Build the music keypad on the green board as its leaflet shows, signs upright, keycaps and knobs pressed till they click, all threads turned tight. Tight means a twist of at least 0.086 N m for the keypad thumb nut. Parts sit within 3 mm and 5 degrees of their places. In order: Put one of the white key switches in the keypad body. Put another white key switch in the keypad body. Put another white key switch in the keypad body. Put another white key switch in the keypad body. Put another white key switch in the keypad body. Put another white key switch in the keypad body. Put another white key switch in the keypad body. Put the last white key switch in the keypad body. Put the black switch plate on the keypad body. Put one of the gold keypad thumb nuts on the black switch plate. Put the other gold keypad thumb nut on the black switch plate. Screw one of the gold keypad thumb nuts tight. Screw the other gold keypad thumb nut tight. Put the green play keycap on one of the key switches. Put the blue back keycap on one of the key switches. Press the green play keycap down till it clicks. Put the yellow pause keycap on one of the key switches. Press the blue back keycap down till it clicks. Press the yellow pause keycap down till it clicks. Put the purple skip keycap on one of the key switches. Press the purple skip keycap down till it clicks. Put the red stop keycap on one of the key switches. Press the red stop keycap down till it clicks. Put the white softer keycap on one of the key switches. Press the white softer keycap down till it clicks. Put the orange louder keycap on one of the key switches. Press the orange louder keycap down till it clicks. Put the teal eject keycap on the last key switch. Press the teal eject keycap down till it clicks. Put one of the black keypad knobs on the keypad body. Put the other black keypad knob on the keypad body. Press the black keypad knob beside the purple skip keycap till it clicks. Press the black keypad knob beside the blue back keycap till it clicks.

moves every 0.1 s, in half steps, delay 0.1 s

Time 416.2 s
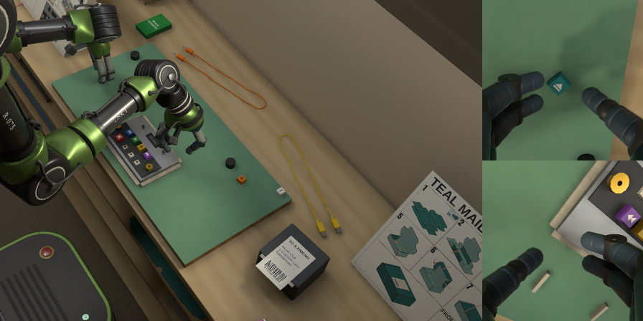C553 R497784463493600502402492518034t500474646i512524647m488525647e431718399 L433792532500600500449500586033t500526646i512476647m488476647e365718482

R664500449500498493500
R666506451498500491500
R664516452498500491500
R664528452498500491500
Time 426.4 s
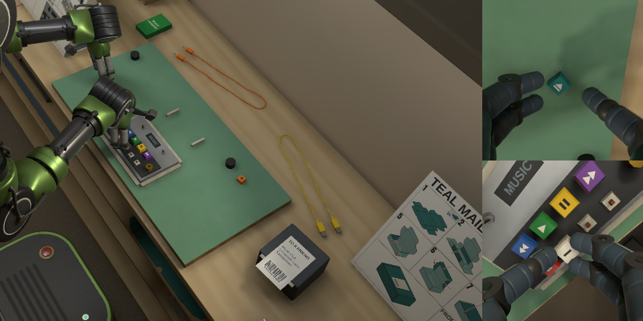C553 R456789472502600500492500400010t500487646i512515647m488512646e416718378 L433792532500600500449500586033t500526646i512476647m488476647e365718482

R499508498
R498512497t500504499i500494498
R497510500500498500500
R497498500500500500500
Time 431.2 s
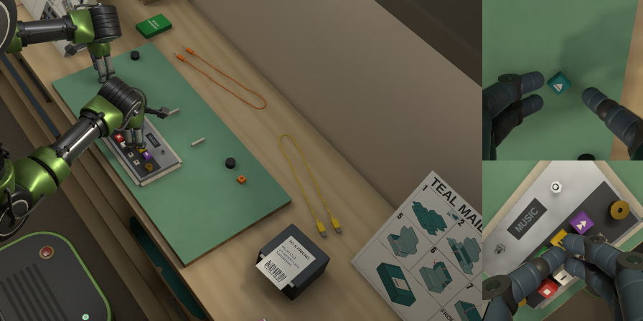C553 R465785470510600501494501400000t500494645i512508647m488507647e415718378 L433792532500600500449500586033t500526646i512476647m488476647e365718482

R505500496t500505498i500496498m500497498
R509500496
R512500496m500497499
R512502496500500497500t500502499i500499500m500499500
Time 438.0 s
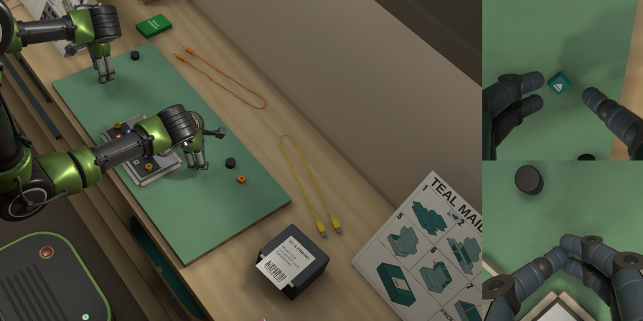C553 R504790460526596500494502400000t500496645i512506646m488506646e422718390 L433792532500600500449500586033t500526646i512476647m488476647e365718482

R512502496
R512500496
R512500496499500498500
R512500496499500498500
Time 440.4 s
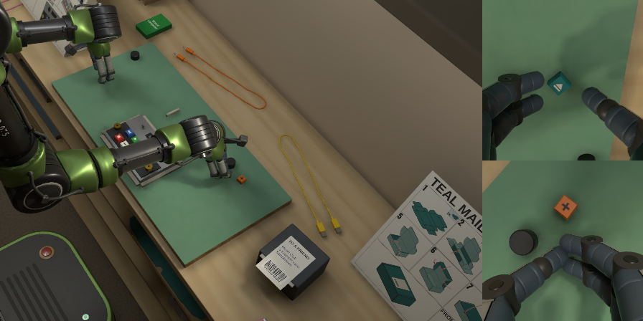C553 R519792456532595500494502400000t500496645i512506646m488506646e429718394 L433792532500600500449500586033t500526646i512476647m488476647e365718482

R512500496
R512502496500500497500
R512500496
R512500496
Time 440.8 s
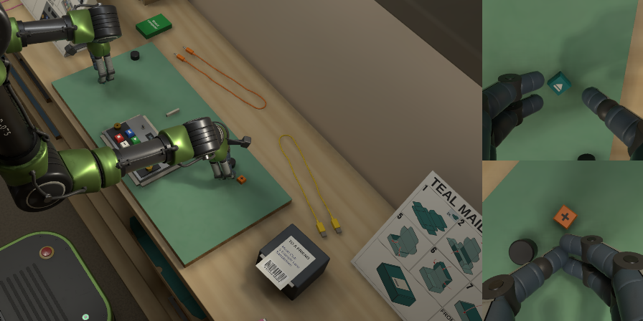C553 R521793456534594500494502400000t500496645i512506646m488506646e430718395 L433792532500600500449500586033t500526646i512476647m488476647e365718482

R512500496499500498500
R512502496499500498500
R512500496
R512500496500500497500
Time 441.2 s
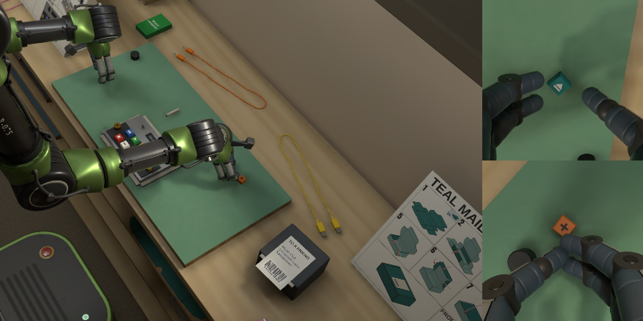C553 R523793455534594500494502400000t500496645i512506646m488506646e432718395 L433792532500600500449500586033t500526646i512476647m488476647e365718482

R512500496
R511500494500500497500
R512500493
R514500495
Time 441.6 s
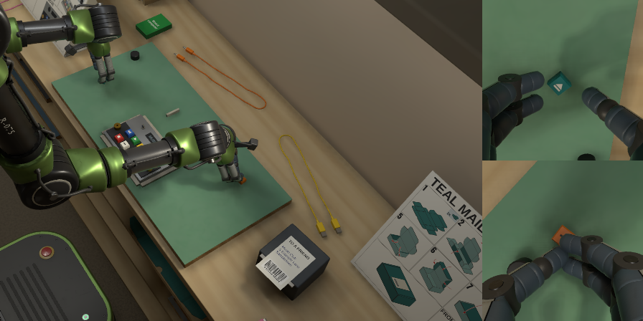C553 R526793455536593500494502400000t500496645i512506646m488506646e433718396 L433792532500600500449500586033t500526646i512476647m488476647e365718482

R514500495500500497500
R513500498
R512500496
R512500496
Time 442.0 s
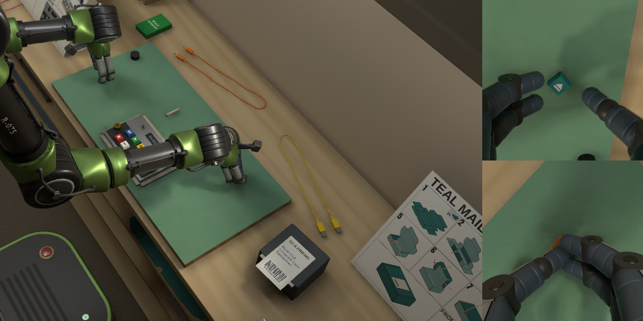C553 R528794454537593500494502400000t500496645i512506646m488506646e434717396 L433792532500600500449500586033t500526646i512476647m488476647e365718482

R511502494499500498500
R512502496
R512502496500500497500
R514502495500500497500
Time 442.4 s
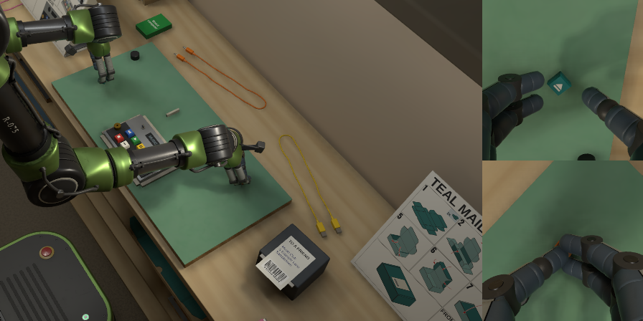C553 R531794453537593499494502400000t500496645i512506646m488506646e436717397 L433792532500600500449500586033t500526646i512476647m488476647e365718482

R497498500500500500500
R493500500500500500500
R491498502
hold
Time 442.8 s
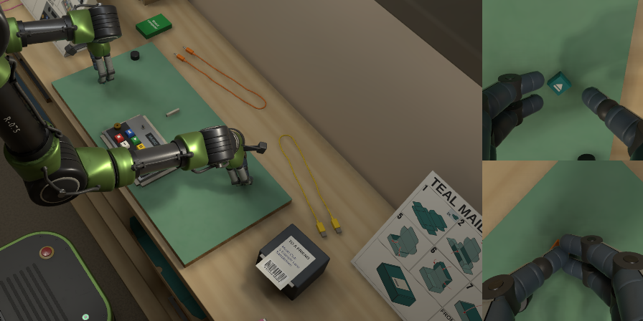C553 R531794453538593500494502400000t500496645i512506646m488506646e436717397 L433792532500600500449500586033t500526646i512476647m488476647e365718482

hold
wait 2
Rt500499500i500501500m500501500
Rt500492500i500506500m500506500
Rt500487501i500510501m500510501
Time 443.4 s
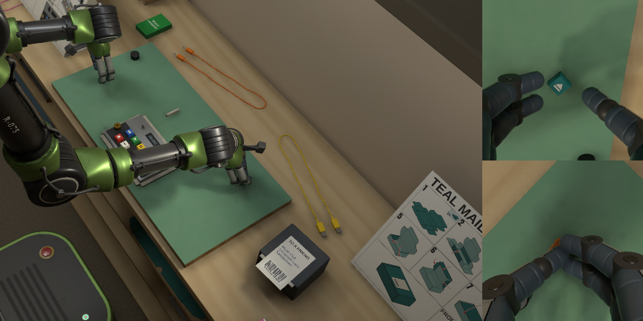C553 R531794453538593500494502400000t500496645i512507646m488507646e436717397 L433792532500600500449500586033t500526646i512476647m488476647e365718482

Rt500487501i500510501m500510501
Ri500506500
Rm500503500
hold
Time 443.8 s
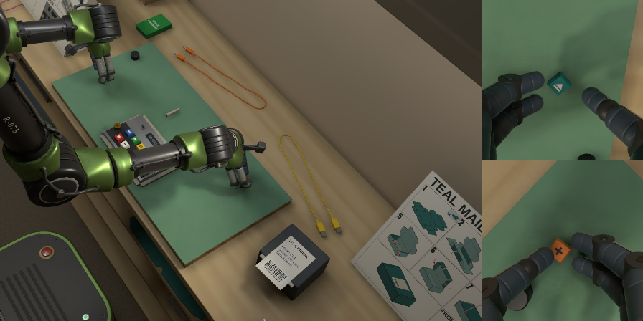C553 R531794453538593500494502400018t500482646i512516647m488517647e436717397 L433792532500600500449500586033t500526646i512476647m488476647e365718482

Ri500501500
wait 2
R497492500
R497484500
R497472500
R499464498
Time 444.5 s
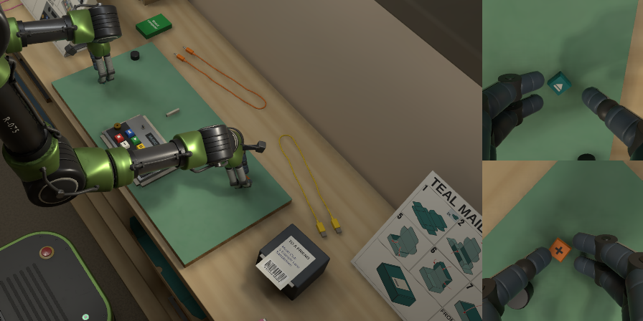C553 R531792453538592500494502400019t500481646i512517647m488517647e435717396 L433792532500600500449500586033t500526646i512476647m488476647e365718482

R499470498
R499480498
hold
hold
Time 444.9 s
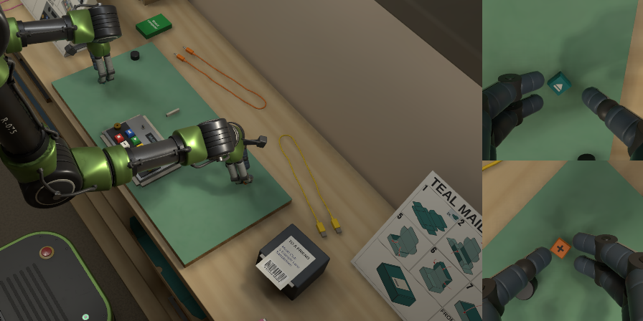C553 R531788453538592500494502400019t500481646i512517647m488517647e434717396 L433792532500600500449500586033t500526646i512476647m488476647e365718482

hold
R502476499500484500500t500494500i500507500m500507500
R505458496498464501500t500493500
R512460493498432504500i500506500m500506500
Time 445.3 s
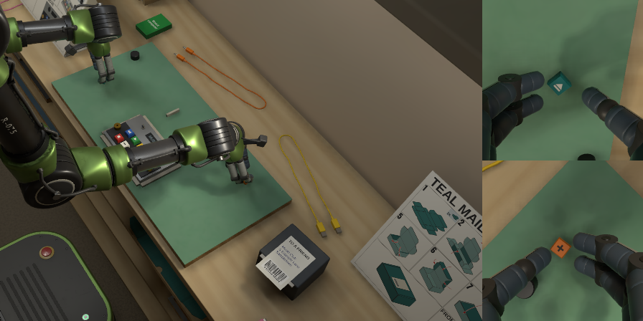C553 R531787453538593500496502400021t500480646i512518647m488518647e434717396 L433792532500600500449500586033t500526646i512476647m488476647e365718482

R518478491496406508500
R523492490497388510500
R524498492496380511500
R524498492494378509500
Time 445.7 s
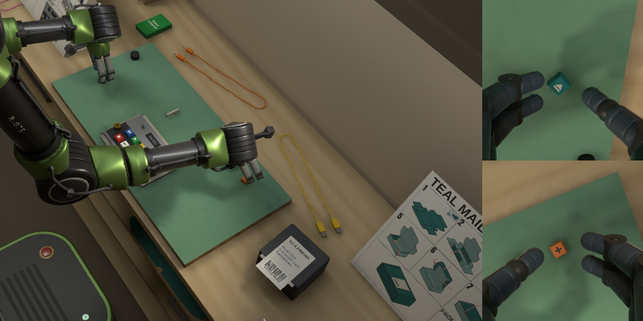C553 R534783452530594517550500413033t500475646i512524647m488524647e449714399 L433792532500600500449500586033t500526646i512476647m488476647e365718482

R524498492492378509500
R518496491490378507500
R510496487488380504500
R486496478487388490500
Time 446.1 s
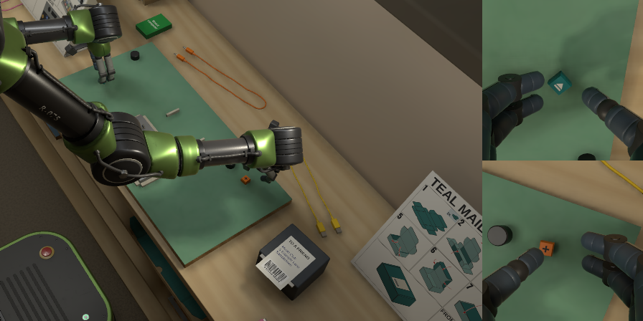C553 R538783451510596527594499467033t500474646i512524647m488524647e473701406 L433792532500600500449500586033t500526646i512476647m488476647e365718482

R462498469488398471500
R450500463490398460500
R450498463488388457500
R467496470481378472500
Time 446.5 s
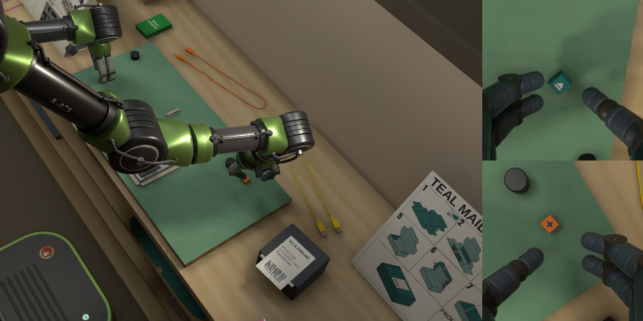C553 R534784447508596526597486521033t500474646i512524647m488524647e468704407 L433792532500600500449500586033t500526646i512476647m488476647e364718482

R487500480472372496500
R511504492464374515500
R530504503463380520500
R544500509470384513500
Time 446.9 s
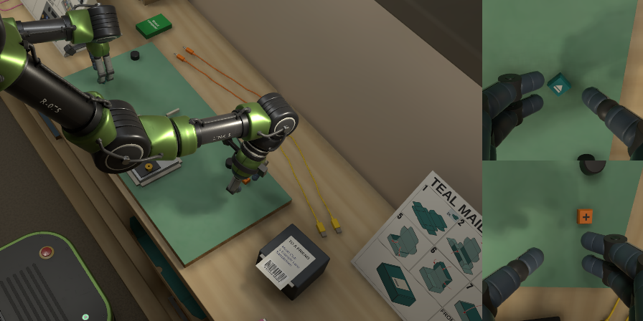C553 R531784443499598518557486581033t500474646i512524647m488524647e466705411 L432792532500600500449500586033t500526646i512476647m488476647e365718482

R556496515481382502500
R567496520490380493500
R578498524497378490500
R577502522502378489500
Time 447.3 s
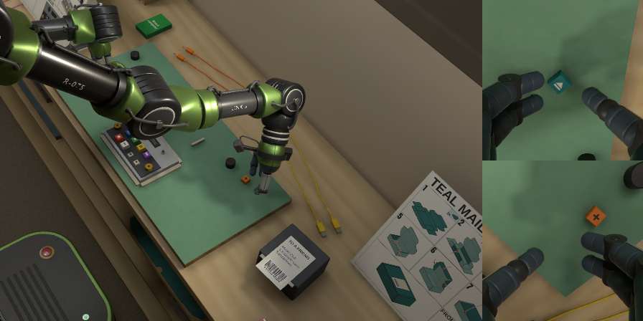C553 R541784445490599498483500599033t500474646i512524647m488524647e476694422 L433792532500600500449500586033t500526646i512476647m488476647e364718482

R565508516504378489500
R548518507507378490500
R534530499510378490500
R524534495508392491500
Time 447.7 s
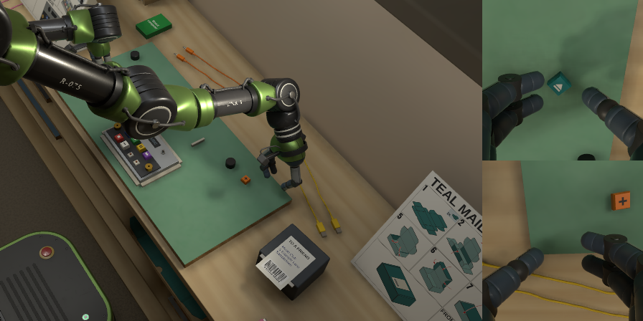C553 R551786447495600496429499570033t500474646i512524647m488524647e473697420 L433792532500600500449500586033t500526646i512476647m488476647e365718482

R516532495507414492500
R510522497505446494500
R503512500505472496500
R501504502
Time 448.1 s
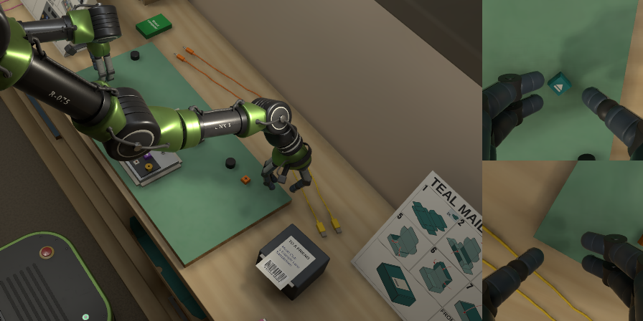C553 R555791446500600498403500524033t500474646i512524647m488524647e467703414 L433792532500600500449500586033t500526646i512476647m488476647e365718482

hold
hold
hold
hold
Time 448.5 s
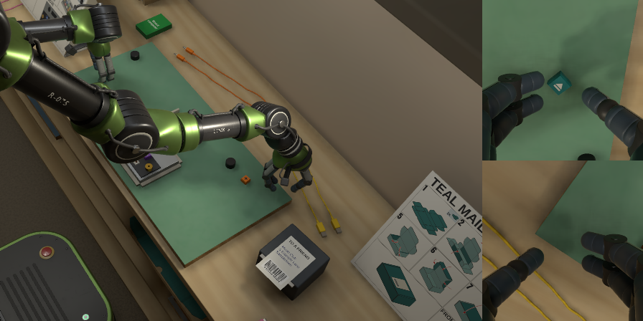C553 R555792447501600499402501519033t500474646i512524647m488524647e467704413 L433792532500600500449500586033t500526646i512476647m488476647e365718482

R497496500502502499500
R494482499500516500500
R491466502500534500500
R485458504500566500500
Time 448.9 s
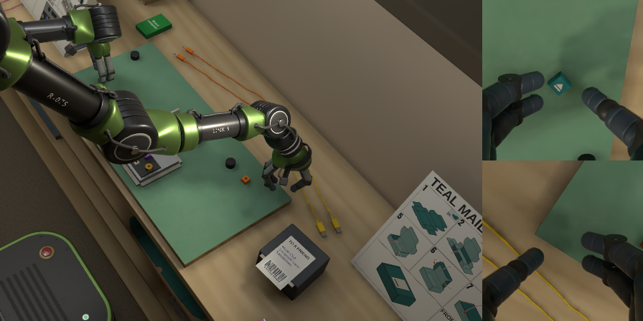C553 R555790447501600500404501527033t500474646i512524647m488524647e466704413 L433792532500600500449500586033t500526646i512476647m488476647e365718482

R479462506500592500500
R479474508500610500500
R478486507500618500500
R470492503498620501500
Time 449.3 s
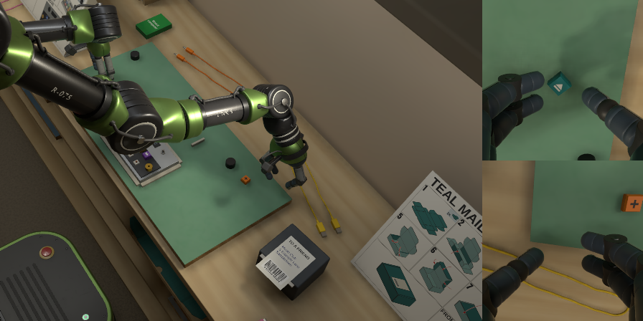C553 R552786448500600501428500570033t500474646i512524647m488524647e468702417 L433792532500600500449500586033t500526646i512476647m488476647e365718482

R458494497498620501500
R444496489498620501500
R435496484498622501500
R432496483500622503500
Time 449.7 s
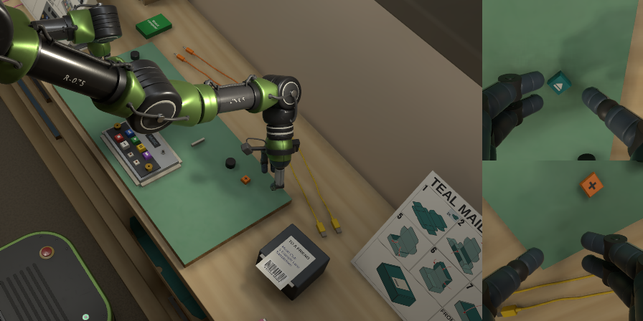C553 R545785448501600501490500600033t500474646i512524647m488524647e475694423 L433792532500600500449500586033t500526646i512476647m488476647e365718482

R438496487500620503500
R448496491500620503500
R459498496501620502500
R471498502501620502500
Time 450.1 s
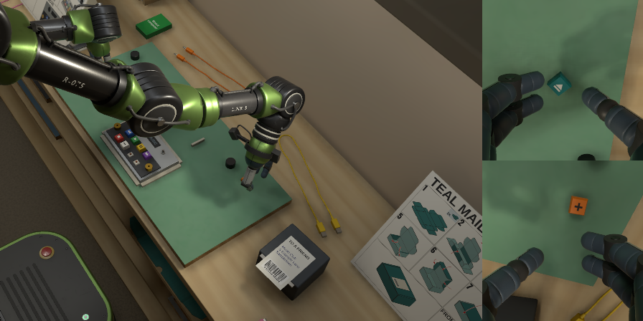C553 R536785446501600500557499582033t500474646i512524647m488524647e476694421 L433792532500600500449500586033t500526646i512476647m488476647e365718482

R480498507502620503500
R492496513502620503500
R504496519502622503500
R518496527501622502500
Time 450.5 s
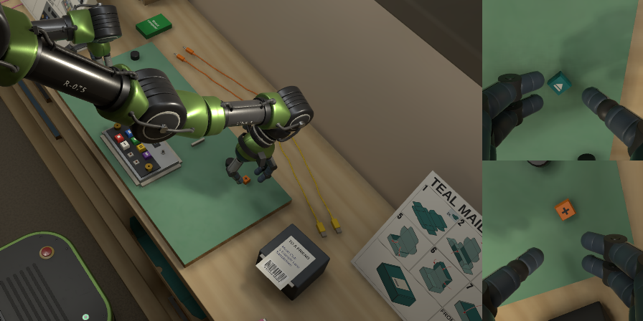C553 R534785448501600499599499517033t500474646i512524647m488524647e479694417 L433792532500600500449500586033t500526646i512476647m488476647e365718482

R523498530503622500500
R516498528503620500500
R500500520503620500500
R488502514503620500500
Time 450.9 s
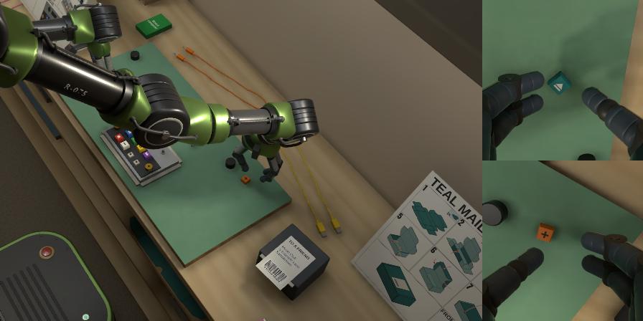C553 R537785453500600499586499449033t500474646i512524647m488524647e478696413 L433792532500600500449500586033t500526646i512476647m488476647e365718482

R479508508503622498500
R476520508503622498500
R475530506503618498500
R480532507503596498500
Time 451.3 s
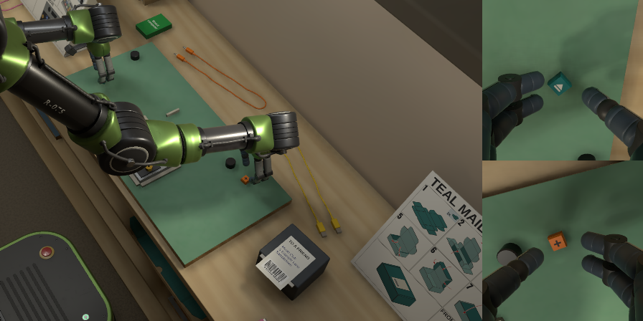C553 R534787454500600499540499408033t500474646i512524647m488524647e466705407 L433792532500600500449500586033t500526646i512476647m488476647e365718482

R485530506502572499500
R492518503502542499500
hold
R497502500
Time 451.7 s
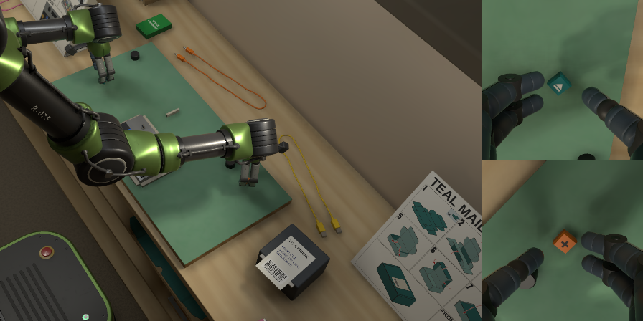C553 R532792455500600500501500400033t500474646i512524647m488524647e457710404 L433792532500600500449500586033t500526646i512476647m488476647e365718482

hold
hold
hold
R499510498t500505500i500495500m500494500
R502520499
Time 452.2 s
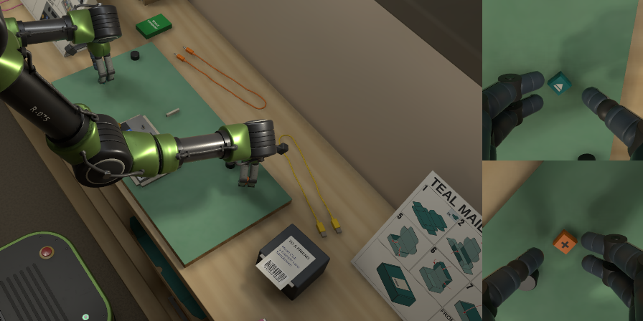C553 R532792455500600500499500400033t500475646i512524647m488524647e456711404 L433792532500600500449500586033t500526646i512476647m488476647e365718482

R502526499t500505500i500495500m500494500
R500522500t500505500i500495500m500494500
R499514498t500505500i500495500m500494500
Rt500505500i500495500m500494500
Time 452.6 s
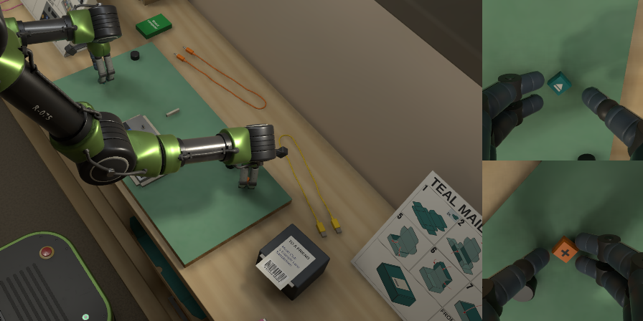C553 R532796455500600500499500400021t500480646i512519647m488518647e458710405 L433792532500600500449500586033t500526646i512476647m488476647e365718482

Rt500505500i500495500m500494500
Rt500501500i500495500m500499500
Rt500502499i500499499m500498499
Rt500505498i500497498m500495498
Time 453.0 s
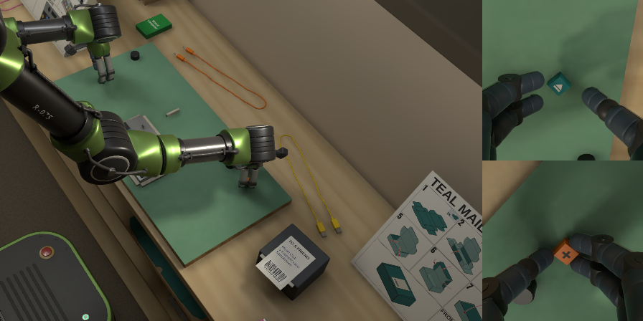C553 R532797455500600500500500400014t500483646i512514647m488514647e458710405 L433792532500600500449500586033t500526646i512476647m488476647e365718482

Rt500506498i500497498
Rt500506498
R497496500
R497488500
R497474500
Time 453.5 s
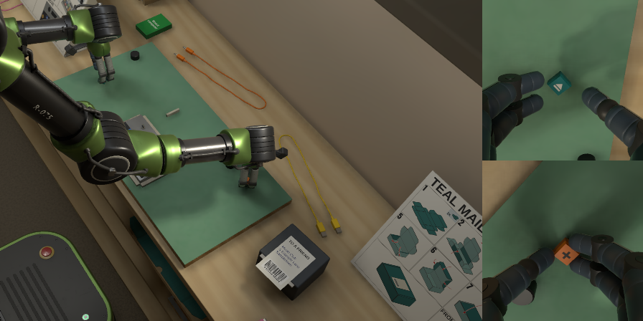C553 R532797455500600500500500400012t500484645i512514646m488513647e458710405 L433792532500600500449500586033t500526646i512476647m488476647e365718482

R494462499t500504499m500497499
R478462501
R454466505500502500500
R417470512500504500500i500498500
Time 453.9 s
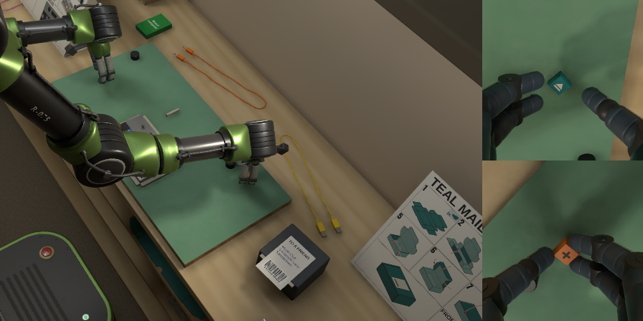C553 R532792455500600500500500400013t500484646i512514646m488513647e455711404 L433792532500600500449500586033t500526646i512476647m488476647e365718482

R383470517500508500500
R360474520500508500500i500497499
R351480521500508500500t500505498m500496498
R351488521500508500500i500496498m500495498
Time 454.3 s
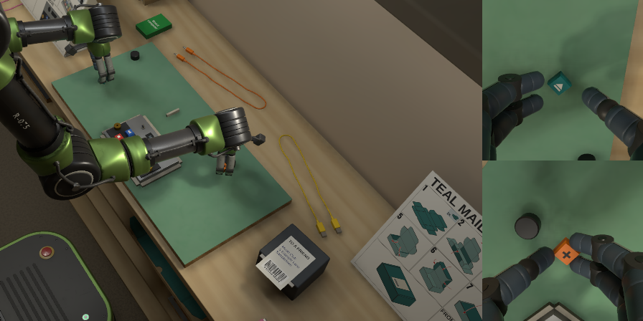C553 R515787458500600500496500400013t500484646i512515647m488513647e439716399 L433792532500600500449500586033t500526646i512476647m488476647e365718482

R351494521500508500500i500496499
R353498520501508502500
R353500520501508502500
R353500520501510502500
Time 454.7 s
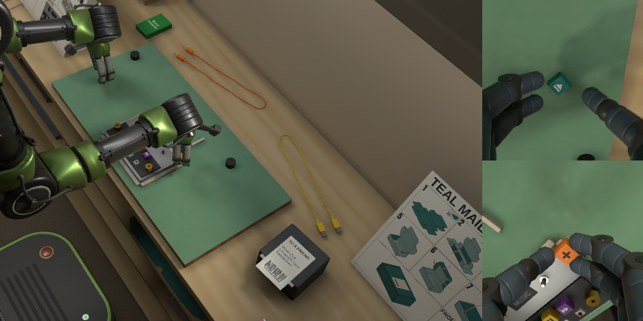C553 R490786462501600500491500400012t500484645i512514647m488513647e422718389 L433792532500600500449500586033t500526646i512476647m488476647e365718482

R356502521500508500500
R380510517501506502500
R414518512503504500500
R450516507
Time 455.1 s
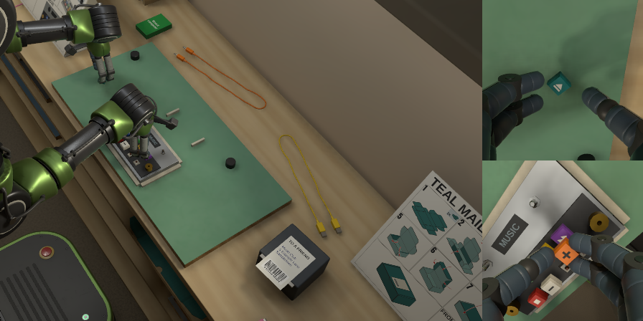C553 R464787466501600500486500401012t500484645i512514647m488513647e414717377 L433792532500600500449500586033t500526646i512476647m488476647e365718482

R477510502501502502500t500504499i500497499m500497499
hold
hold
hold
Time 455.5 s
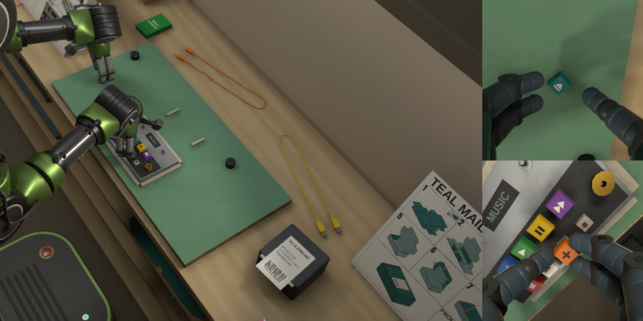C553 R460788466500600500485500401012t500484646i512514647m488513647e414717376 L433792532500600500449500586033t500526646i512476647m488476647e365718482

hold
R497500500500496497500
R497504500502492496500
R497508500502492496500
R499510498
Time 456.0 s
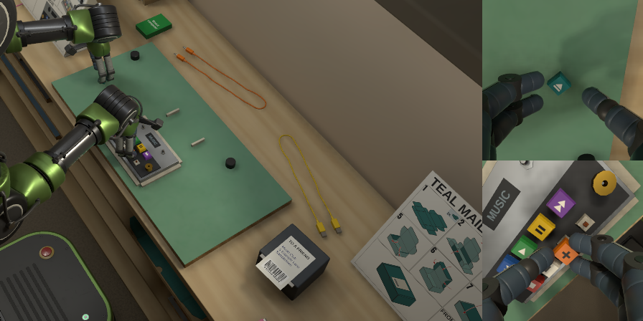C553 R460789467502600501488501401012t500484646i512514647m488513647e414717375 L433792532500600500449500586033t500526646i512476647m488476647e365718482

R499510498
R499510498
hold
R499498498m500496499
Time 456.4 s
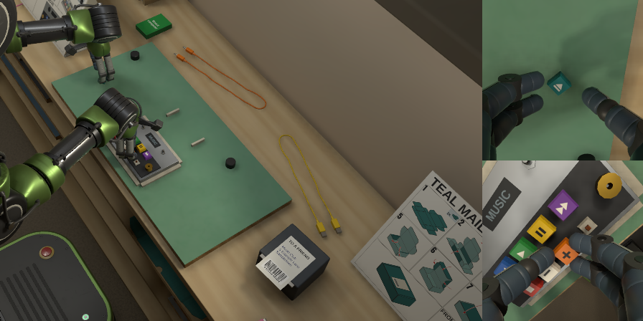C553 R460790467502600501489502401012t500485645i512514647m488513647e414717376 L433792532500600500449500586033t500526646i512476647m488476647e365718482

Rt500505499i500496499
R497498500m500495499
Ri500496498
hold
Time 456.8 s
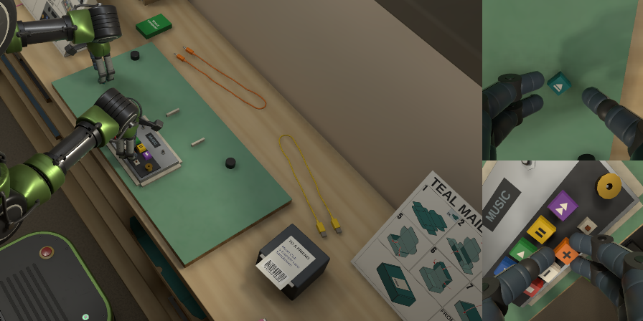C553 R460790467502600501489502401012t500485646i512514647m488513647e414717376 L433792532500600500449500586033t500526646i512476647m488476647e365718482

hold
R496496498
R496494498
R496494498
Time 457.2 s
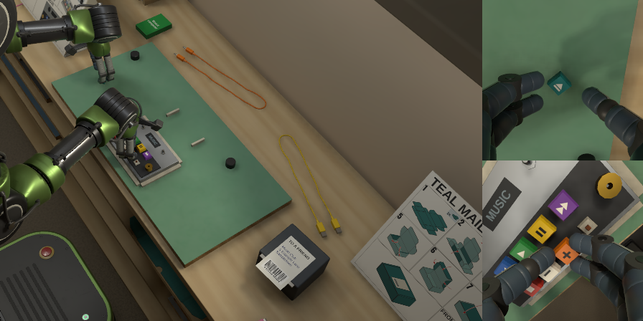C553 R460790467502600501489501401012t500485646i512514646m488513647e414717376 L433792532500600500449500586033t500526646i512476647m488476647e365718482

hold
hold
hold
hold
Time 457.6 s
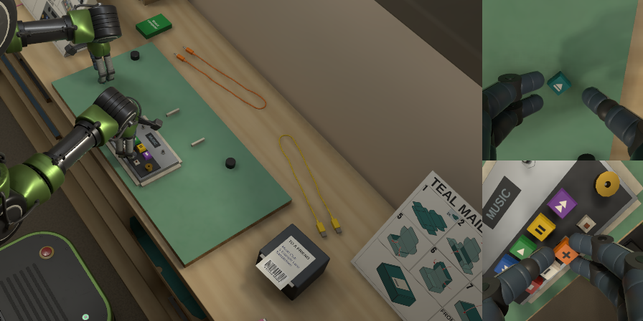C553 R460789466502600501489501401012t500485646i512514646m488513647e413717375 L433792532500600500449500586033t500526646i512476647m488476647e365718482

hold
R500498500505500504500
R500498500508500507500
R499502498
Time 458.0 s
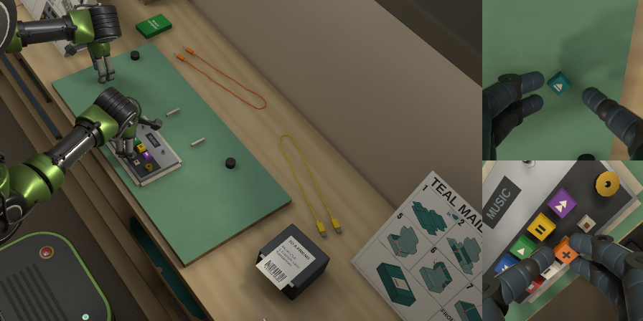C553 R460789467501600502489503401012t500485646i512514646m488513647e413717375 L433792532500600500449500586033t500526646i512476647m488476647e365718482

R499506498
R499508498
R499510498
R499500498
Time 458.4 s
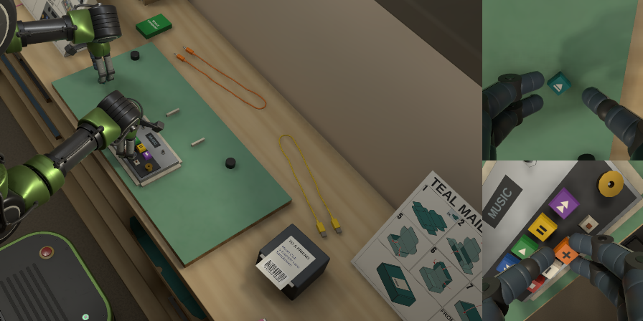C553 R460790467499600505489505401012t500485646i512514646m488513647e413717375 L433792532500600500449500586033t500526646i512476647m488476647e365718482

hold
hold
hold
hold
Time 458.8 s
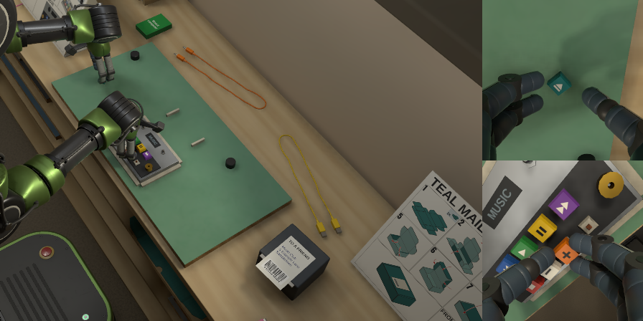C553 R460790467499600505489504401012t500485646i512514646m488513647e413717375 L433792532500600500449500586033t500526646i512476647m488476647e365718482

hold
R497498500
R496496498
R498494497
R499494498
